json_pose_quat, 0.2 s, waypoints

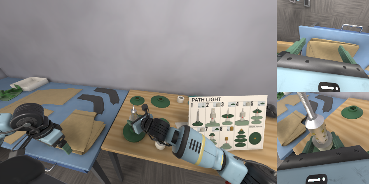R 524 162 913, 48 72 -50, 84 -55 1, 54. L 278 437 903, -1 -1 -100, 0 100 -1, 110. Base. Head 17 34. Camera 188 26 1353, 79 24 -56, 30 -96 0
{"right": {"position": [0.524, 0.162, 0.913], "rotation": [0.235, -0.762, -0.414, -0.439], "gripper": 0.054}, "left": {"position": [0.278, 0.437, 0.903], "rotation": [0.003, 0.000, -1.000, 0.004], "gripper": 0.110}, "base": [0.000, 0.000, 0.000], "head": [0.301, 0.600]}

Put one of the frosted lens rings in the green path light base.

{"right": {"position": [0.524, 0.162, 0.903], "rotation": [0.234, -0.760, -0.412, -0.444], "gripper": 0.050}, "left": {"rotation": [0.000, 0.000, -1.000, 0.000]}, "head": [0.295, 0.600]}
